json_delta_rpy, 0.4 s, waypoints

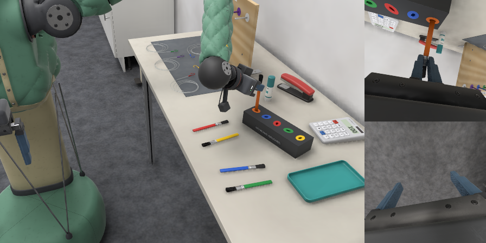R 673 91 229, 0 0 -100, 0 100 0, 110. L 432 786 141, -27 83 -48, -95 -31 0, 12. Camera 1227 278 666, -77 26 -59, 31 95 0

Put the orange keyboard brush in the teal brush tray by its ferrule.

{"right": {"position": {"x": 0.7, "y": -0.6, "z": -0.4}, "rotation": {"roll": 0.1, "pitch": 0.0, "yaw": 0.0}}, "left": {"position": {"x": 45.1, "y": 12.9, "z": 36.5}, "rotation": {"roll": -8.8, "pitch": -2.5, "yaw": 0.4}, "grip": 0.00}}
